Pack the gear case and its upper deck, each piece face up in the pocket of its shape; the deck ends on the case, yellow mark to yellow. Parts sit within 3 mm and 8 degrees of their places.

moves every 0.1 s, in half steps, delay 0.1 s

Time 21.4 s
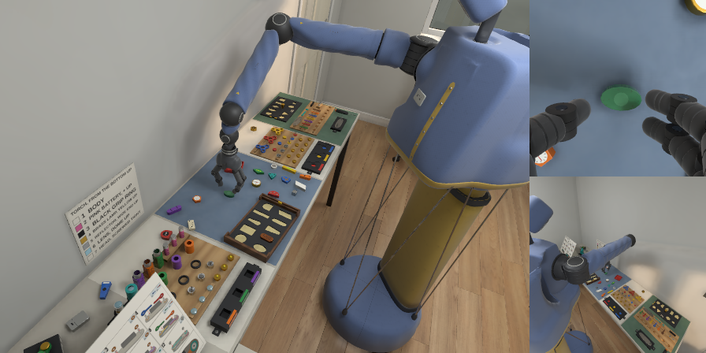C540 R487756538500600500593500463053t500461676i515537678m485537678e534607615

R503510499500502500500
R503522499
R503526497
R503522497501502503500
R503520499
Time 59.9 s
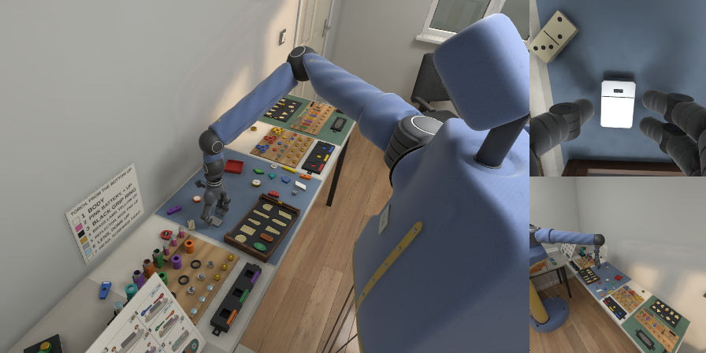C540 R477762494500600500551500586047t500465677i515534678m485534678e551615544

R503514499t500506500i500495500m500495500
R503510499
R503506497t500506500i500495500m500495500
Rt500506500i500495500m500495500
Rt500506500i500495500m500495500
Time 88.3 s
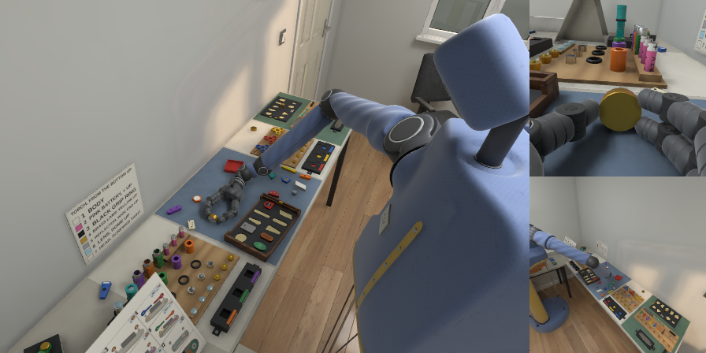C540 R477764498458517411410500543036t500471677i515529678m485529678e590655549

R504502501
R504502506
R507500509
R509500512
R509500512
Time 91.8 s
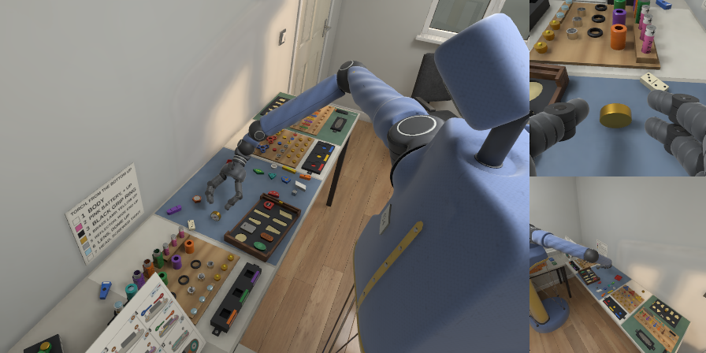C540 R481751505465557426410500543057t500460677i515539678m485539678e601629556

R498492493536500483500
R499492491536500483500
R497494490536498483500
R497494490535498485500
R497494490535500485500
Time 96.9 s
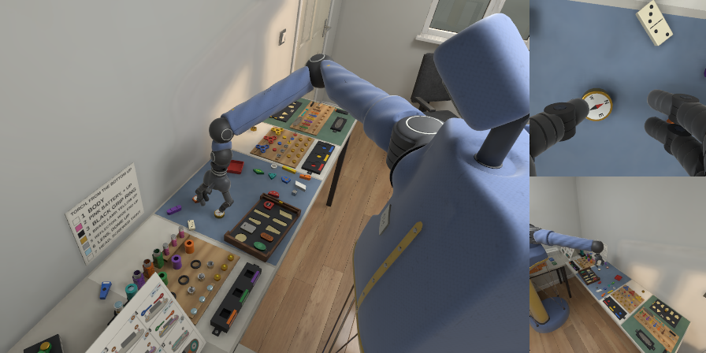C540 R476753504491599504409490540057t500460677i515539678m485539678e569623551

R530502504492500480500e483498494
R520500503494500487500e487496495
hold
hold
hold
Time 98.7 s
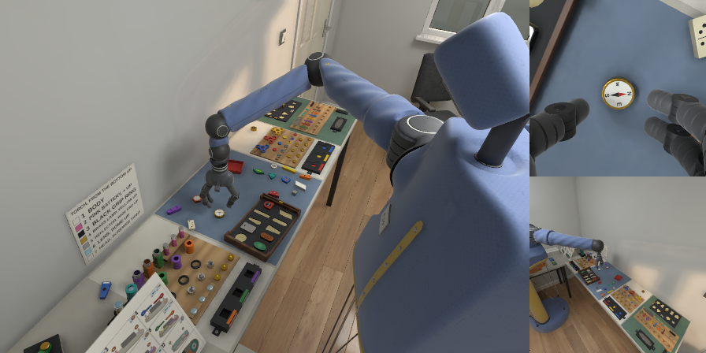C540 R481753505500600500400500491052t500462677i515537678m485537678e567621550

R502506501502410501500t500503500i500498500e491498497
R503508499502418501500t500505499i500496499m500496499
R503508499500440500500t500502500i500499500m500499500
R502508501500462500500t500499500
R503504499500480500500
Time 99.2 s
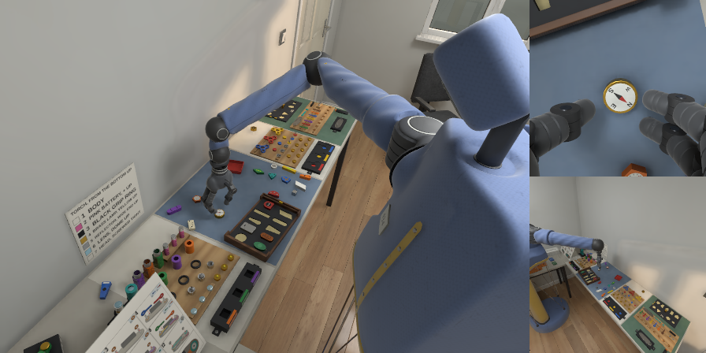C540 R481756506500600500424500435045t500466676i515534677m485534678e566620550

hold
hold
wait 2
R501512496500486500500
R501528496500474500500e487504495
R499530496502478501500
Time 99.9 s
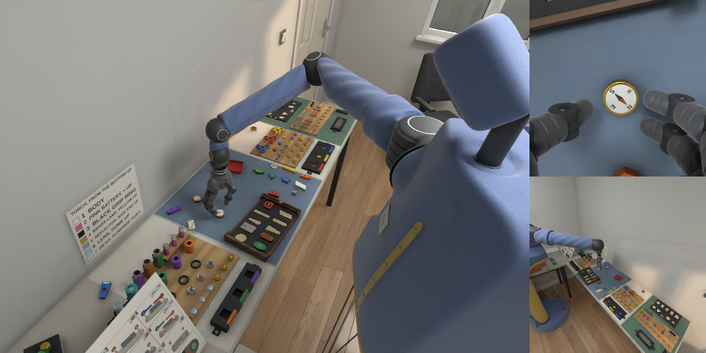C540 R481759506500600500433500426048t500464676i515535678m485534678e565621549

R499524496502486501500t500504500i500496500m500496500
R501518496t500505500m500495500
R503510499i500496500m500495500
R503504499t500505500i500496500m500495500
Rt500505500i500496500m500495500
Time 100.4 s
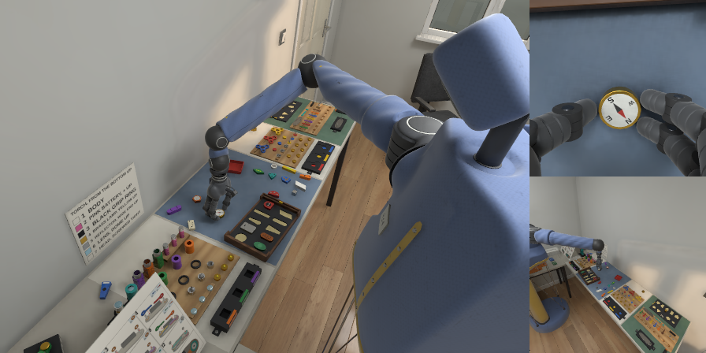C540 R481765506500600500440500420039t500469676i515531678m485530678e563623549

Rt500499500i500496500m500499500
Rt500502500i500499500m500498500
Rt500505498i500498499m500496498
hold
R503494497500498500500t500506498i500497499m500496499
R507482492
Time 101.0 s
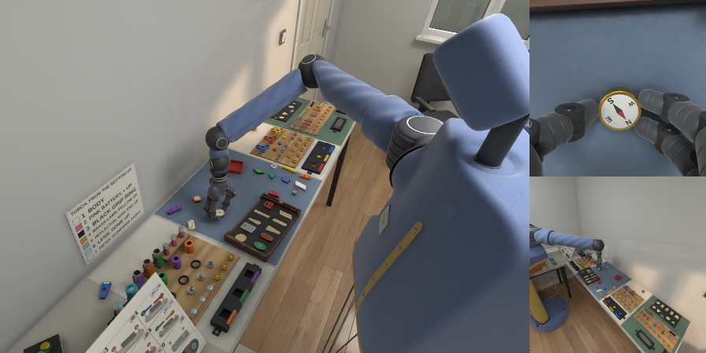C540 R481765506500600500440500420036t500470676i515529678m485529678e563623549

R512468483500494500500t500505499
R522466469500474500500m500495499
R531470456500450500500
R534474453500432500500e504488501
R533476455500424500500e502486501
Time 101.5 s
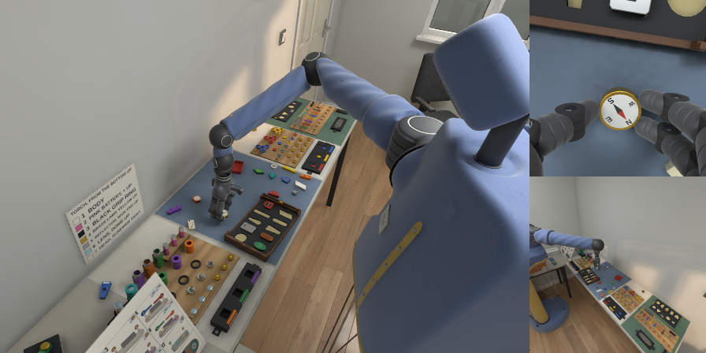C540 R486758498500600500463500407036t500470676i515529678m485529678e566621550

R532476458500420500500e504488501
R531480460501420498500e500494500
R529480461501420498500e498494499
R529484459500418500500e500492500
R533488456500418500500e500496500
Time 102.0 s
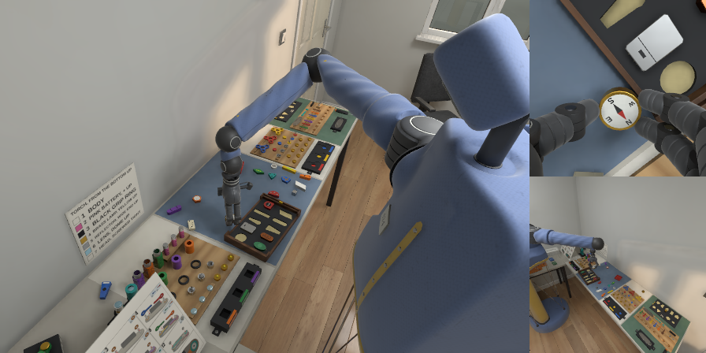C540 R494753488500600500536500407036t500470676i515529678m485529678e566617550

R533492455500420500500e496498499
R534496453500430500500e491500495
R535502451500442500500e491504497
R532508458501464498500
R523512470
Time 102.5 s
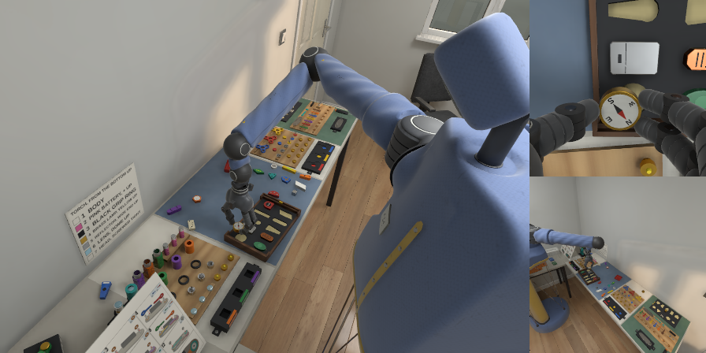C540 R503754475500600500586500448036t500470676i515529678m485529678e562617549

R513508481498498499500
hold
hold
hold
R500506500
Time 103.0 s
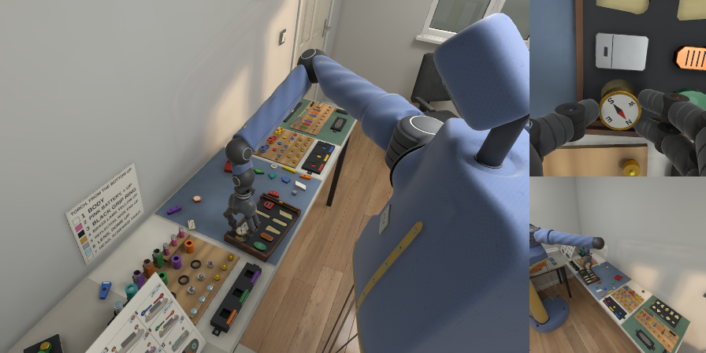C540 R504755473500600499586500449036t500470676i515529678m485529678e562618549

R500516500
R502520501
R501516498
R501512498
R503508499
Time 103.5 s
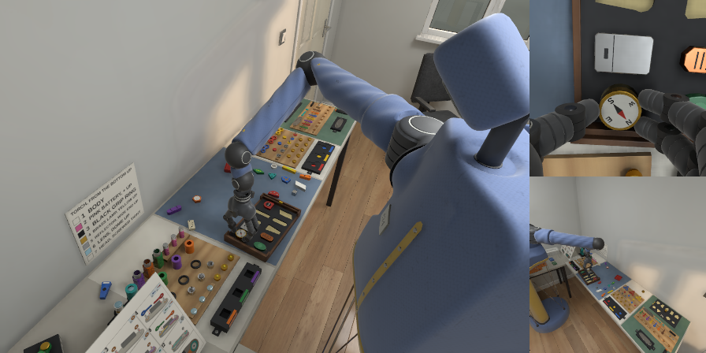C540 R504760473500600499586499449036t500470676i515529678m485529678e561620548

R503506499
R503508499t500504499m500496499
Rt500501500i500499500m500499500
Rt500499500i500501500m500501500
Rt500498500i500503500m500502500
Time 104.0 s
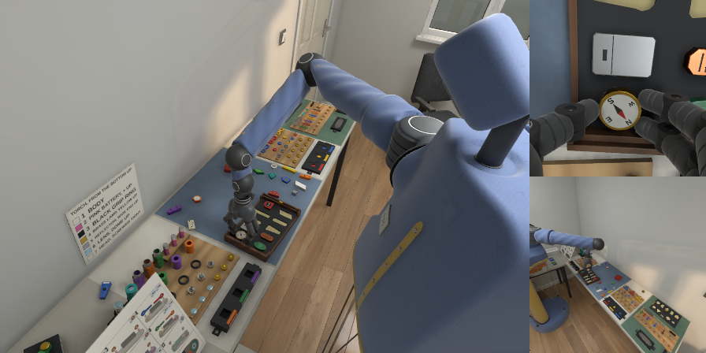C540 R504762473500600499586499449037t500470676i515530678m485529678e561621548

Rt500497500i500504500m500504500
R501498498502500501500t500496500i500505500m500505500
Rt500496500m500505500
Ri500503500
Ri500502500m500504501
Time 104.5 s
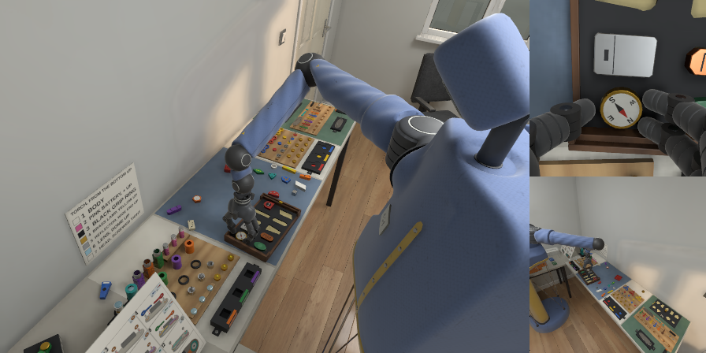C540 R504762474500600500586500449046t500465676i515534678m485533678e560621548

Ri500502500
hold
Ri500499500
Ri500498500
R501496496t500504500i500497500m500497500
R501478496i500496500m500495500
R496456494t500504500i500496500e509482505
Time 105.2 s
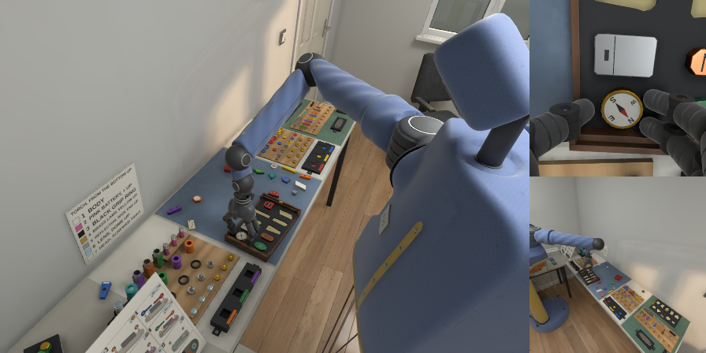C540 R504761473500600500586500449045t500467676i515534678m485534678e561621548

R469444478i500496500m500496500e479472494
R438446459500496500500i500500501m500499500e442474477
R409456444501492498500t500504499i500498500m500497499e412480462
R395466437500486500500t500501500i500500501m500499500e397482450
R392472434500482500500t500503499i500497499m500497499
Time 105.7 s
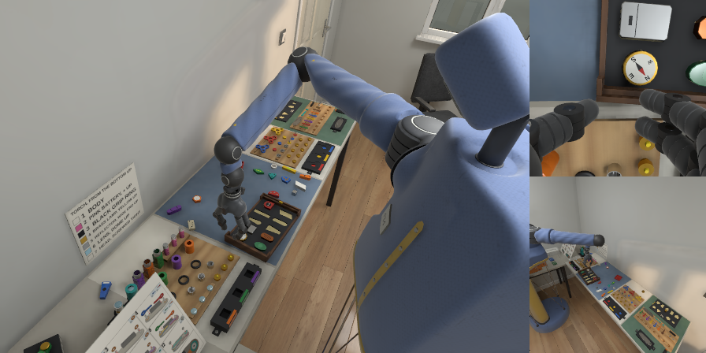C540 R492750466500600500587500451038t500470676i515531678m485529678e549615543

R394470435502480501500t500499501i500498500m500500501
R396470435502478501500
R398470436499478502500
R398470436499476502500e419484431
R397474438499476502500e419482424
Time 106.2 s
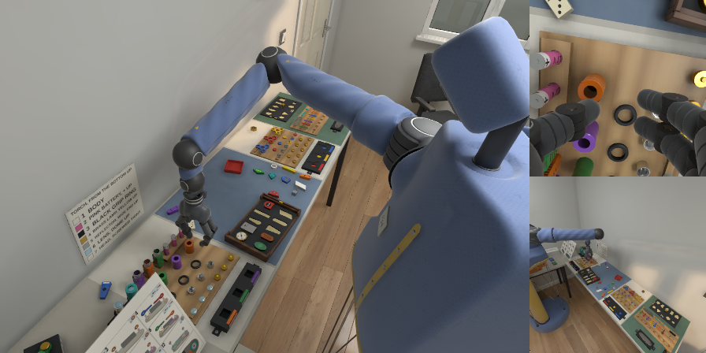C540 R463743450500600500595499469035t500470677i515528678m485528679e523611527

R393478436501476503500
R395484437501476503500
R394490435499476502500
R394494435499476502500
R394496435501478503500e430504399
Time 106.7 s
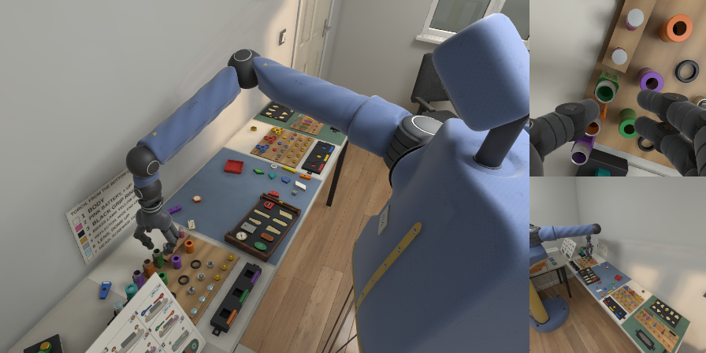C540 R433739434501600499600499491035t500470677i515528678m485528679e501608505

R394498435501482503500e433500396
R394510435501486503500
R399526438501490503500
R419558448501494503500
R435570462
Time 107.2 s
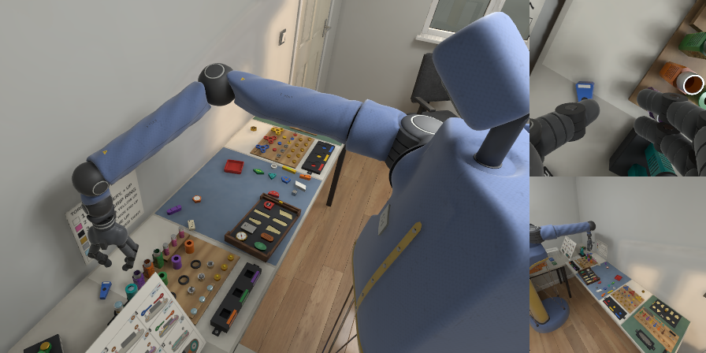C540 R404742417502600500600498507035t500470677i515528678m485528679e483611476

R461564478
R479546488
R493522495
R501506496
hold
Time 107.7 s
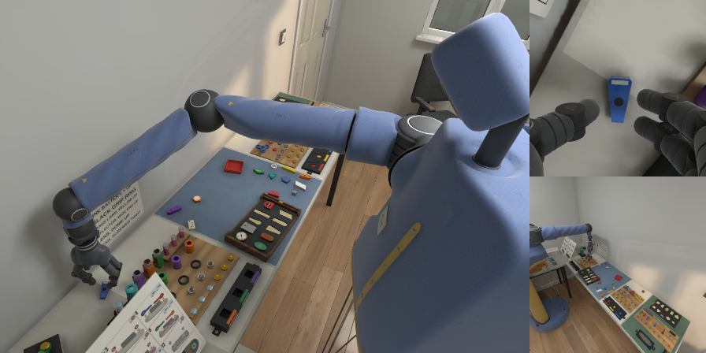C540 R393756411501600500600499508035t500470677i515528678m485528679e477621462

hold
R503512499
R503524499
R505528498
R503522497
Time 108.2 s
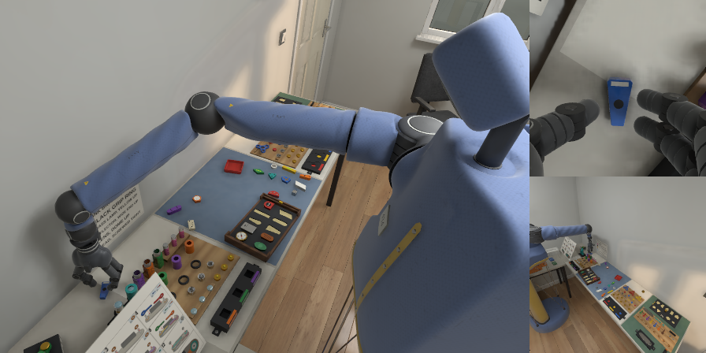C540 R393760411500600500600500508035t500470677i515528678m485528679e477624461

R503520499
R503516499t500505500i500496500m500495500
R503512499i500495500m500494500
R503508499t500505500m500494500
R503502499500498500500t500505500i500495500m500494499
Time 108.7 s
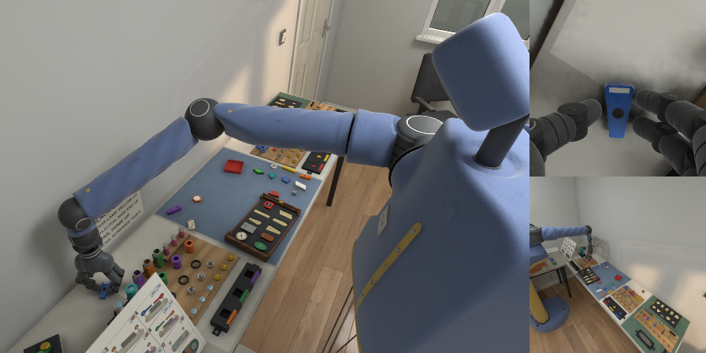C540 R394765411500600500600500508029t500474677i515526678m485525679e477627460

Rt500505500i500495500m500494500
Rt500505500i500495500m500494500
Rt500502500i500499500m500499500
Rt500505498i500497499m500498498
Rt500506497m500497498
R503496499t500507497i500495498m500495498
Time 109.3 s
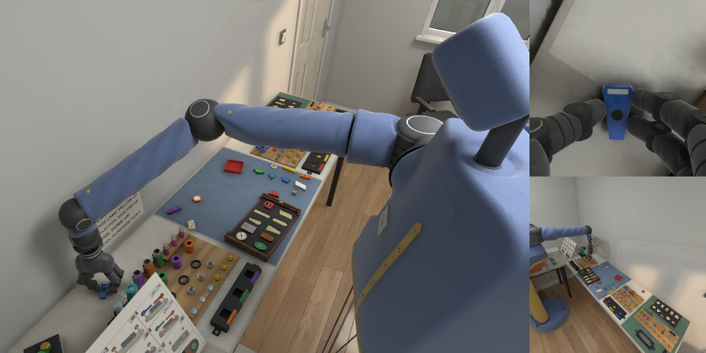C540 R394765411500600500600500509021t500477677i515522679m485520679e477628460

R504478499
R510456501
R522426510
R541408517e515442554
R558402529500498500500e528430571
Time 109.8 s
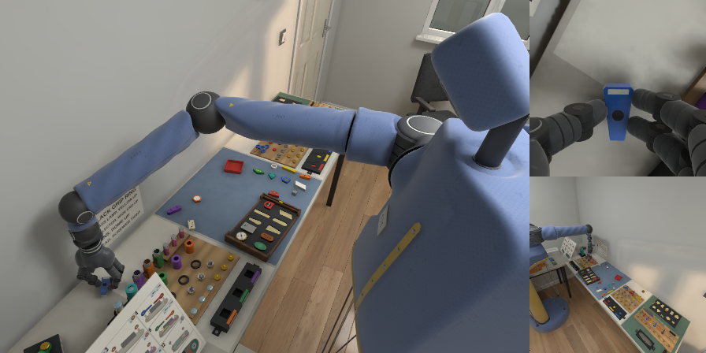C540 R396757412500600500600500509020t500478676i515522678m485520678e479622465

R576414538500494500500
R591438547499488497500
R603462551499484497500
R610484556501480498500
R610494556501476496500
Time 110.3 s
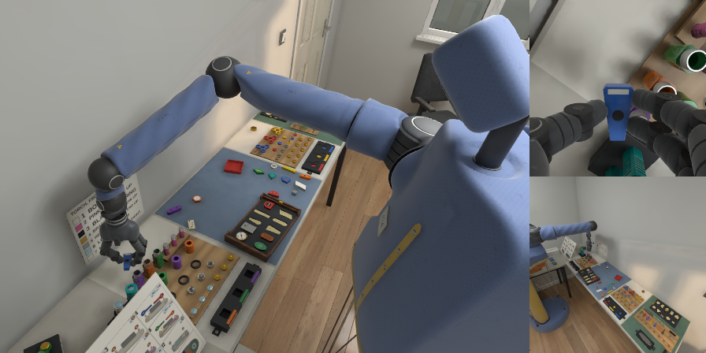C540 R419738424498600500598502518020t500478676i515522678m485520678e494605495

R611500557501476496500e558486580
R610502556501474498500e563488580
R610506556499472497500e563496573
R608512555499472497500
R608518555501472498500
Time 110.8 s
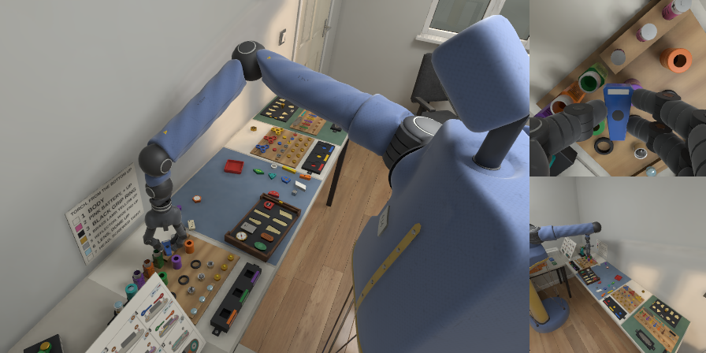C540 R449739440499600500591501541020t500478676i515522678m485520678e512602516

R606518553501472498500
R606518555501472498500e571508562
R606516555501472498500e576504561
R606516555501472498500
R606516555501474498500
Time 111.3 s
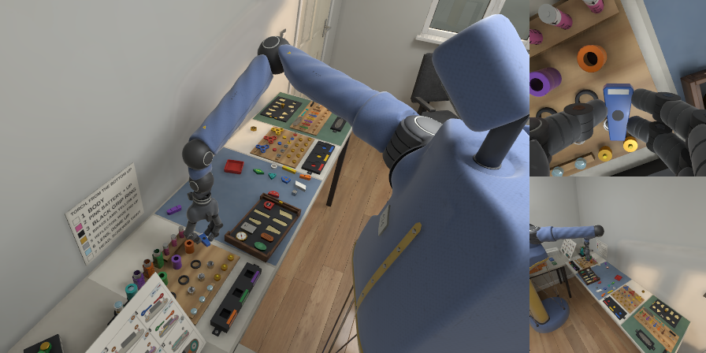C540 R474744453499600500579501562020t500478676i515522678m485520678e528603530

R608518555501476498500
R608518555501476498500e601514557
R608518553501478498500e605516552
R608516553501480498500e615518552
R610516556500482500500e629520550
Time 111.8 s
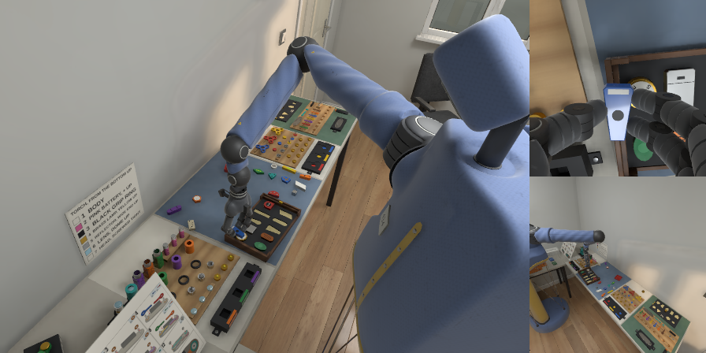C540 R503749468500600500562500578020t500478676i515522678m485520678e554607545

R608516555500486500500
R602520553503492499500
R591514547
R571510534
R548506521e583524512
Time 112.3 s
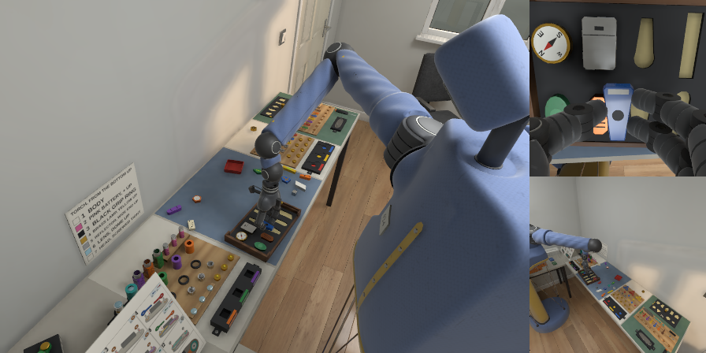C540 R533754484500600500554500584020t500478676i515522678m485520678e594614556

R522502510e547518506
R508500503e520506505
Re506500502
hold
hold
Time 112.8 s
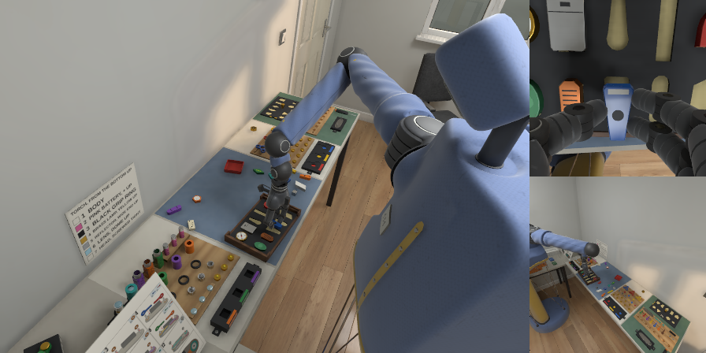C540 R537755486500600500554500584020t500478676i515522678m485520678e599616557

R503508497
R501518496
R499520496e501514503
R499514496t500505499i500494498e508518501
R501510496
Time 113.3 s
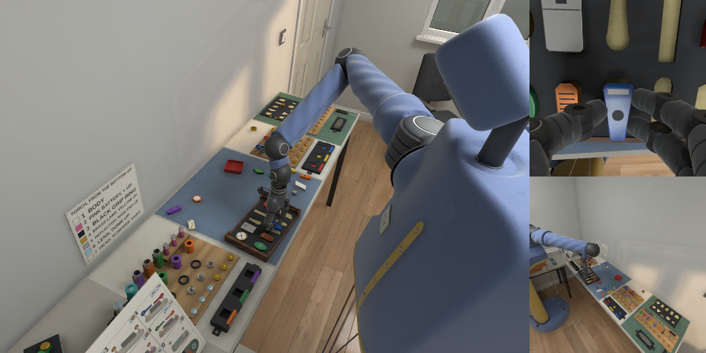C540 R537758486500600500554500584020t500478676i515522678m485520678e597618557

R501508498
R501506498
R501506498t500505499i500496499m500496499e512510502
Rt500502500i500499500m500499500
Rt500499500i500501500m500501500
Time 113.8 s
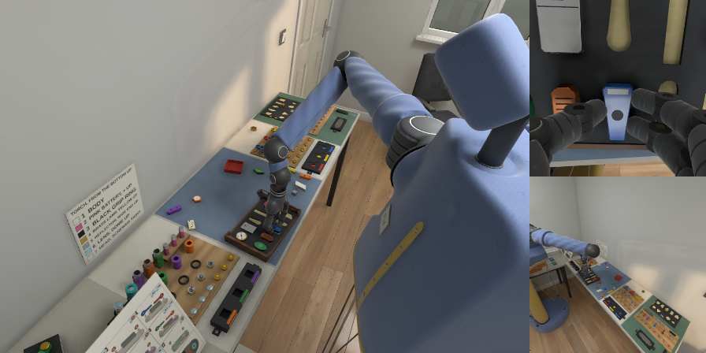C540 R537761485500600500554500584021t500478677i515522678m485520678e597620556

R503500497500500500500t500498500i500502500m500502500
Rt500496500i500503500m500503500
Rt500495500i500504500m500504500
Rt500494500i500505500m500506500
Rt500494500i500505500m500506500
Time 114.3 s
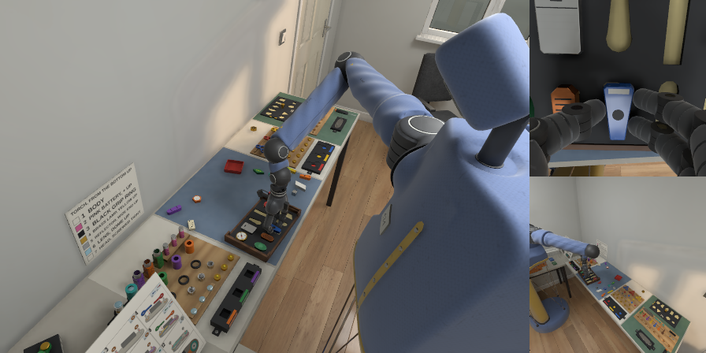C540 R537762485500600500554500584025t500476677i515525678m485522678e597621556

Rt500495500i500504500m500506500
Ri500503500
hold
Rt500501500i500501500m500501500
Rt500504499i500497500m500497500
Rt500505499m500496500
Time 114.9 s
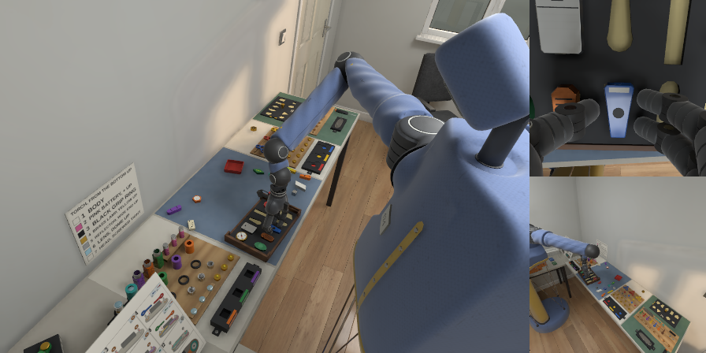C540 R537762485500600500554500584035t500470676i515528678m485528678e597621556

hold
R501494498i500498499
R501476498t500500501i500499500m500499500
R504460506500502500500t500497501i500502500m500502500
R518462532500518500500t500495501i500503501m500504500
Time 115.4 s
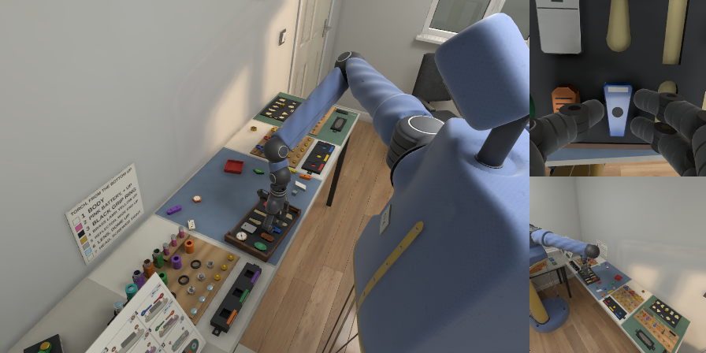C540 R537760486500600500554500584027t500475676i515525677m485524678e598620557

R532474560500538500500i500503501
R535484570500558500500
R532488565500572500500
R529490557500578500500
R524490553500580500500
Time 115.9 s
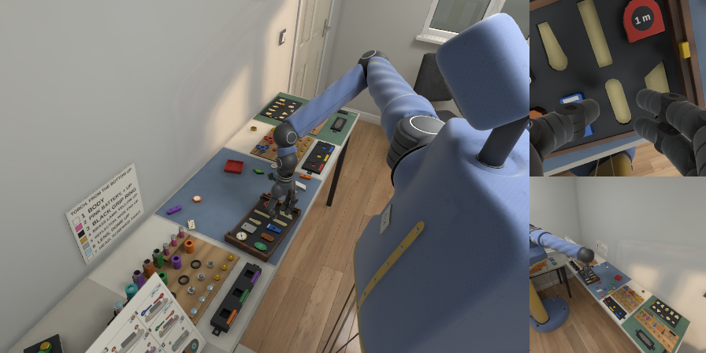C540 R545753501500600499587500550035t500470677i515528678m485528678e625618556

R523490549500582500500e567500490
R523490549502584501500e563506489
R524492547502584501500
R524492545500584500500
R524494545501586498500
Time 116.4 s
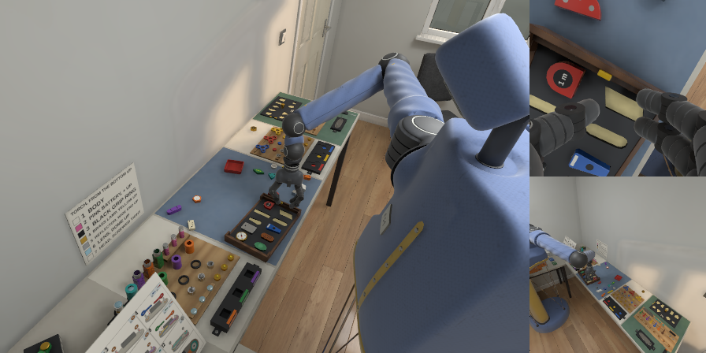C540 R550752514499600500598501483035t500470677i515528678m485528678e638618554

R522494544501586498500
R522496544500584500500e547508487
R522496544500584500500
R522498546500584500500
R523500549502584501500e538504488
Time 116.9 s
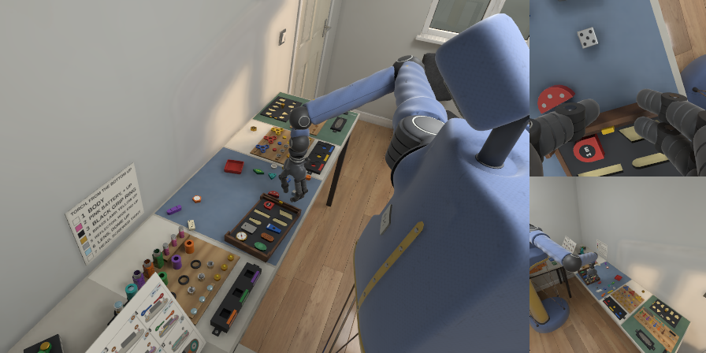C540 R556751526500600499556499417035t500470677i515528678m485528678e650619551

R525502549502584501500e536506487
R526502552500582500500e538504488
R527504554500580500500e534504489
R528508559500576500500e534506489
R532510565500564500500e527506489
